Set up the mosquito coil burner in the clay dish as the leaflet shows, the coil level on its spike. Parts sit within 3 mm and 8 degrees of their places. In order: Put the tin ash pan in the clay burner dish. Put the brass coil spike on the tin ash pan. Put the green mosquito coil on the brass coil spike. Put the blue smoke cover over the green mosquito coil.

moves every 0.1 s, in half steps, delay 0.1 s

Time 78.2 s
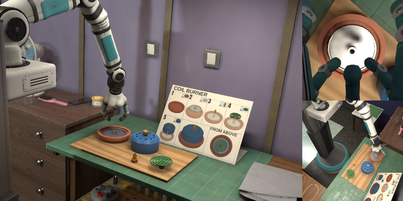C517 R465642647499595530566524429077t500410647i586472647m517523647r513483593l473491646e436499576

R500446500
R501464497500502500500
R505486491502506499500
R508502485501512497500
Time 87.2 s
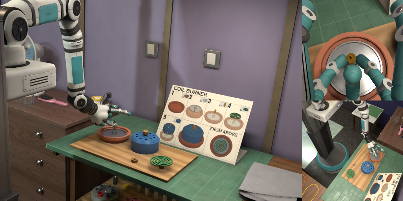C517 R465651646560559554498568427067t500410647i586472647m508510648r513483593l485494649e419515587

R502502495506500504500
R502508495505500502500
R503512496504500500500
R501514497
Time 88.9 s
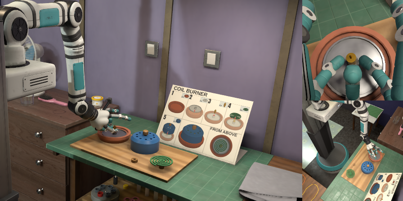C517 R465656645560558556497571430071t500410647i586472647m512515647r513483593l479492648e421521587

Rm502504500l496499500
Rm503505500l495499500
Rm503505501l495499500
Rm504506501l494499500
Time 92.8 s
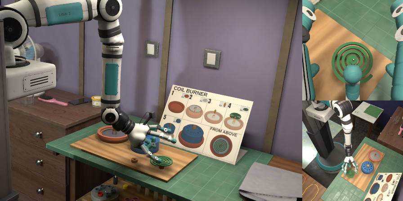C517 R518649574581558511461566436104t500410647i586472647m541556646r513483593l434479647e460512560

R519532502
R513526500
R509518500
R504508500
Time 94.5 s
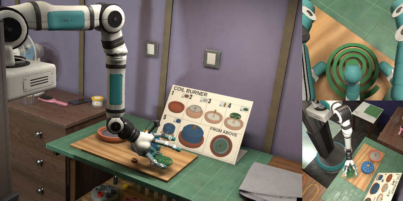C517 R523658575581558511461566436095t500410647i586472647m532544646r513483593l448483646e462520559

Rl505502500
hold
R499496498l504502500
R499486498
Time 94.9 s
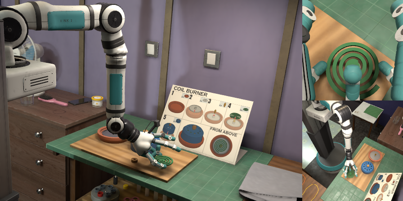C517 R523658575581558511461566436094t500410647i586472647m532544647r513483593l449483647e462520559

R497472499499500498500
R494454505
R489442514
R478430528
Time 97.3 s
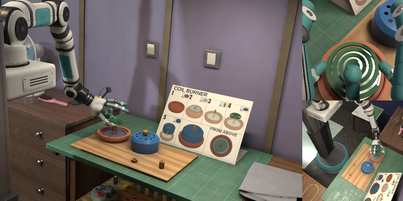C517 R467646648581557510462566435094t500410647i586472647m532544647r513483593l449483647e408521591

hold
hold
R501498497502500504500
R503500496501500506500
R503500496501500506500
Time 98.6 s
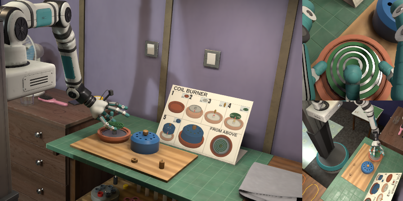C517 R467650647577563511457563436094t500410647i586472647m532544647r513483593l449483647e410522590

hold
hold
hold
Rm504505500l494498500
hold
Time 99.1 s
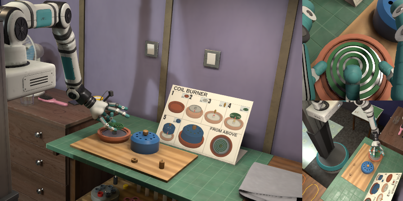C517 R467651647577563511457564436094t500410647i586472647m532544647r513483593l449483647e410523590

Rm504505500l494498500
Rm504505500l494498500
Rm503506500l494498500
Rm503505500l494498500
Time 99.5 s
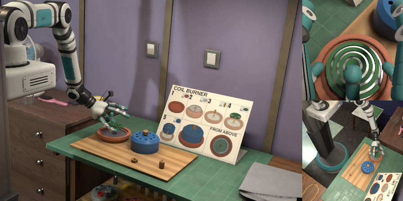C517 R467651647577563511457563436100t500410647i586472647m538551647r513483593l441480647e410523590

Rm502504500
hold
Rl498500500
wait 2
R499482498
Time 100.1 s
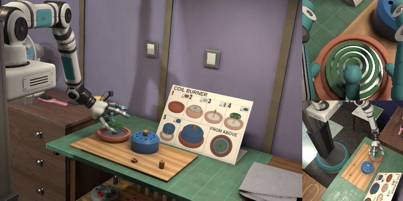C517 R467651647577563511457563436103t500410647i586472647m540554647r513483593l436479647e410523590

R496462497
R497442493
R501434484500498500500
R529444462501490497500
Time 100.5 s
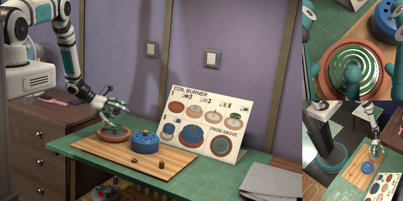C517 R466642647577563511457564436103t500410647i586472647m540554647r513483593l436479647e409516590

R556462441501482493500
R572482431501480493500
R575492430501480493500
R575498430501480493500
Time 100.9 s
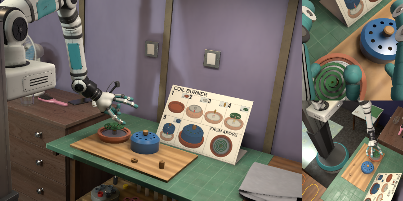C517 R478636635577560521468565431103t500410647i586472647m540554647r513483593l436479647e417504585

R574500432501482493500
R567504440501484493500
R556508450502488495500
R541510461
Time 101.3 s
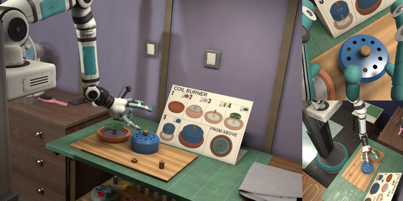C517 R494637621577556532481567428103t500410647i586472647m540554647r513483593l436479647e434503578

R528510474502498499500
R514506487
hold
hold
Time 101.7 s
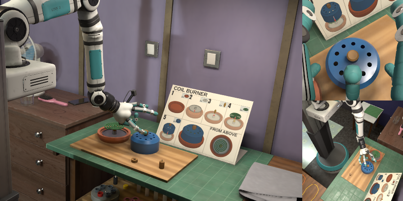C517 R498638618576555533482568429103t500410647i586472647m540554647r513483593l436479647e438504577

hold
R501498497m492489500l513504500
hold
Rm492489500l513504500
Rm494491500l511503500
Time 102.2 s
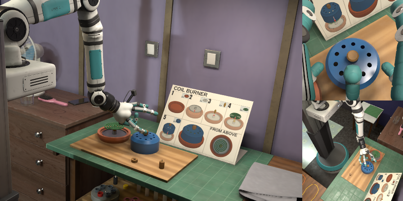C517 R498638618576555533482568429097t500410647i586472647m534547647r513483593l445482647e438505577

Rm494492500l510503500
Rm494492500l510503500
Rm494493500l509503500
Rm495493500l509503500
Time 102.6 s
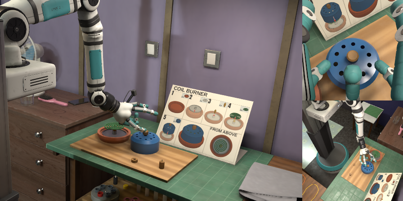C517 R498638618577555533482568429088t500410647i586472647m526536647r513483593l458486647e438505577

Rm496495500
hold
hold
R507512501
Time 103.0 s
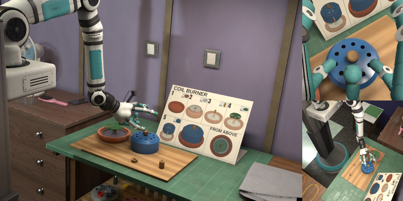C517 R498638618576555533482568429083t500410647i586472647m522530647r513483593l465488647e438505577

R515528504
R520536504
R518534505499498498500
R515526504
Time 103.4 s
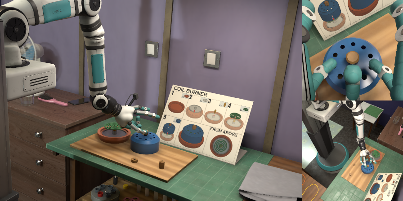C517 R501644619577555533482568429083t500410647i586472647m521530647r513483593l465489647e440512577

R510518502500500500500
R504510500
hold
hold
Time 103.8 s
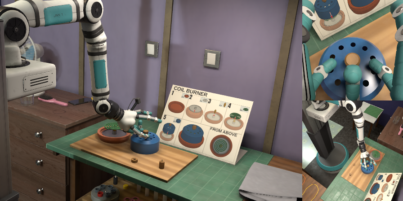C517 R503648620577555533483568428083t500410647i586472647m521530647r513483593l465489647e441515577

hold
Rm497495501l505502501
R501498497
Rm497495501l505502501
Rm497495501l506502501
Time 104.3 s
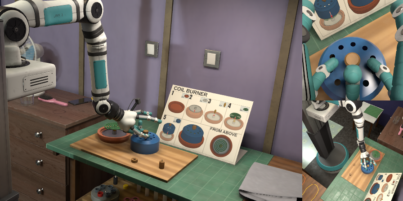C517 R503648620577555533483567428080t500410647i586472647m519526648r513483593l469490648e441515577

Rm497495501l506502501
Rm496495501l506502501
Rm496495500l506502500
Rm496495500l506502500
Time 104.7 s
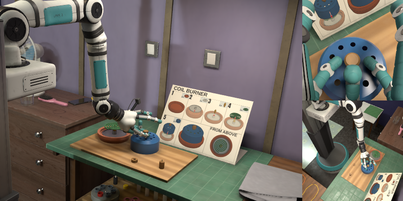C517 R503648620577555533483567428075t500410647i586472647m515520649r513483593l476492650e441515577

Rm496495500l506502500
Rm496495500l506502500
Rm496495500l506502500
Rm496495500
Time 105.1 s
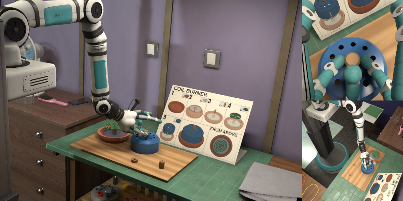C517 R503648620577555533483567428072t500410647i586472647m512516650r513483593l481493651e441515577

R500494500l506502499
R500480500m495494498l508503498
R496460502m494493497
R489436505
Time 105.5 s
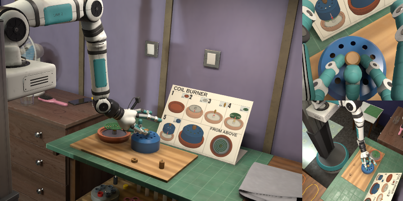C517 R503646620577555533483567428071t500410647i586472647m512515652r513483593l481493652e441514577

R481420511m494494497
R464418523500494500500
R445428534500488500500
R429450546500480500500
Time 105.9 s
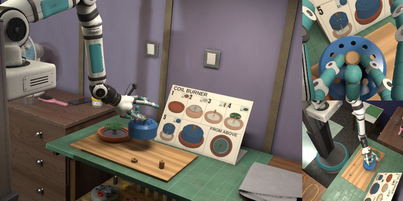C517 R495628626575555537486568428071t500410647i586472647m512515652r513483593l481493652e434496576

R419472553500476500500
R413488556500474500500
R413496556500474500500
R421502548500478500500
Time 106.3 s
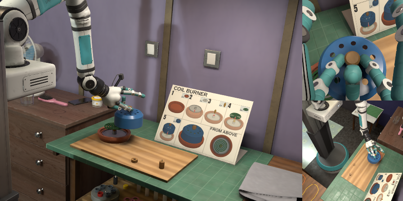C517 R477625638567555550500567426071t500410647i586472647m511515652r513483593l481493652e424493579

R433506540500482500500
R453510531
R469510519501496502500
R485504509
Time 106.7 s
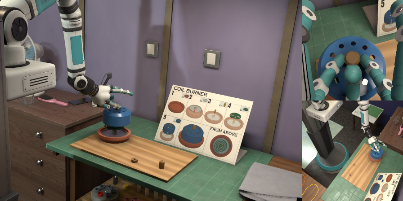C517 R466627645563555555506567426071t500410647i586472647m511515652r513483593l481493652e418494581

hold
R501498497
hold
R500500496
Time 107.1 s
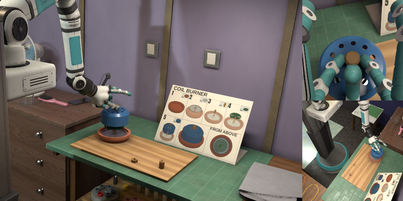C517 R465627646563555555505567426071t500410647i586472647m511515652r513483593l481493652e417495582

R497510495501500497500
R497522493
R498532492501500497500
R500534496
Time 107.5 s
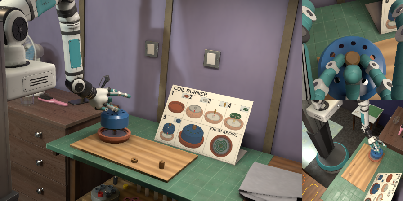C517 R464632645564554555507567426071t500410647i586472647m511515652r513483593l481493652e417500584

R501536497
R501534497
R501526497
R499518498
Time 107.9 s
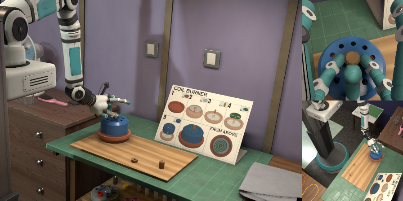C517 R464639645564554555507567426071t500410647i586472647m511515652r513483593l481493652e417505586

R499514498
R501512497
hold
hold
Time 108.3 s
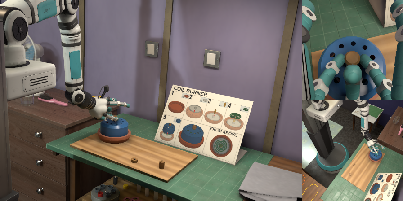C517 R464642645564554555507568427071t500410647i586472647m512515652r513483593l482492652e418509587

hold
Rm503505500l494499500
hold
Rm503505500l494500500
Rm503505500l494499500
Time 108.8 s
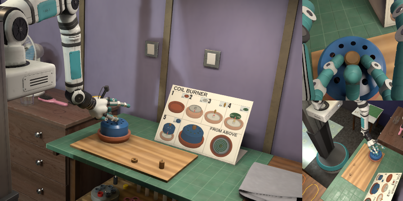C517 R464642645564554555507568427073t500410647i586472647m514518651r513483593l477492652e418509587

Rm503505500l494499500
Rm503505500l494498500
Rm503505499l494498499
Rm503505499l494498499
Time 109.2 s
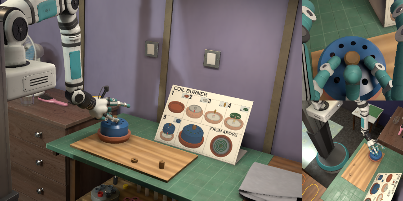C517 R464642645564554555507567427078t500410647i586472647m517524651r513483593l470490652e418509587

Rm504505499l494498499
Rm504505499l494498499
Rm504505499l494498499
Rm503505499l495498499
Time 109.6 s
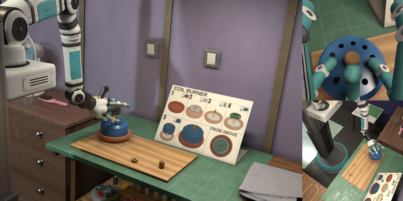C517 R464642645564554555507567427082t500410647i586472647m521529650r513483593l464488650e418509587

R501496497m503504498l496499498
R497482495m501501498l499500498
R491464491m500499498l501500498
R484450485l502501498
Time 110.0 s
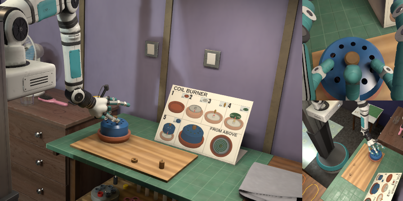C517 R464640645564554555507568427085t500410647i586472647m523532648r513483593l461487648e418508586

R479440479
R470430470
R463424464
R463426464
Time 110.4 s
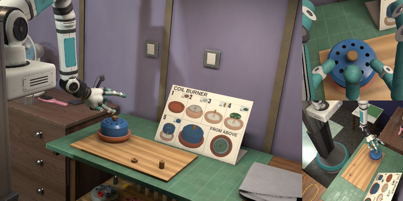C517 R457624639563554555507568427084t500410647i586472647m523531647r513483593l463488647e412491582

R468436469
R476452476
R483466483
R493482490
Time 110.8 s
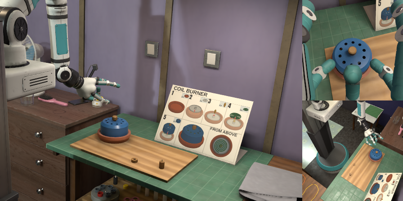C517 R451614634564554555507568427084t500410647i586472647m523531647r513483593l463488647e408481577

hold
hold
hold
Rt500511501i484505501m513519500r494509520l478493500
Rt500518500i480506500m516523500r470541549l473491500
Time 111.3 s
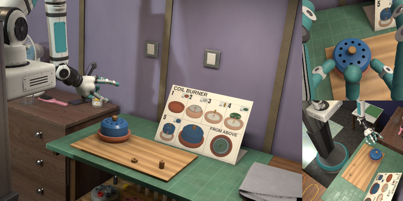C517 R451613634564554555507567427084t500413647i582473648m525535647r512484597l459487647e407480576

Rt500514499i488504499m517524499r445575549l472491499
Rt500502499i501500498m513517499r450568531l480493499
Rt500494500i508498500m510513500r466547508l485495500
Rt500491500i510497500m508511500r484522499l488496500
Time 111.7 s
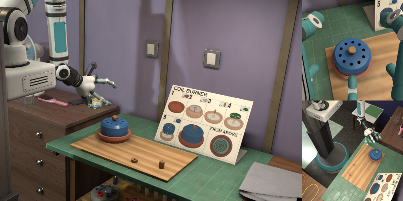C517 R451613634564554555507567427131t500423647i572477647m544561647r460555648l428477647e407480577

Rt500491500i510497500m507510500r490513499l489496500
Rt500492501i508497501m505507500r494509500l490497500
Ri507498500m504505500r494508499
Rt500497500i503499500r496505499
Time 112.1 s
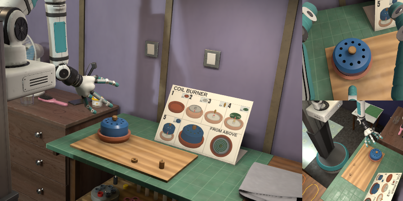C517 R451613634564554555507567427157t500413647i584473647m552571647r450569647l416473647e407480577

Rt500497499
Rt500498499
hold
hold
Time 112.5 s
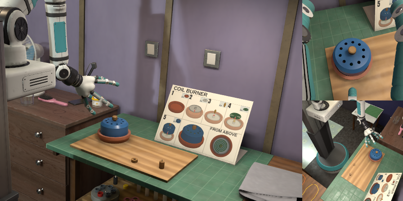C517 R451613634564554555507567427158t500410647i585472647m553573647r447572646l414472647e407480577

hold
hold
hold
hold
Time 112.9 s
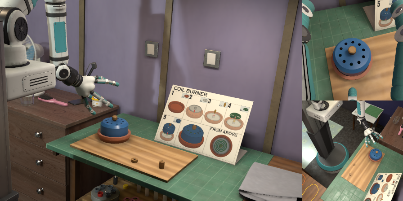C517 R451613634564554555507567427158t500410647i585472647m553573647r447572646l414472647e407480577

hold
hold
hold
hold
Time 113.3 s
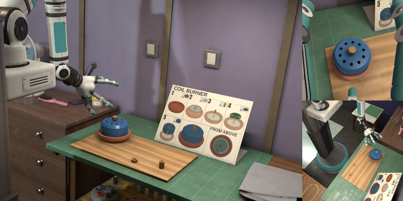C517 R451613634564554555507567427158t500410647i585472647m553573647r447572646l414472647e407480577

done
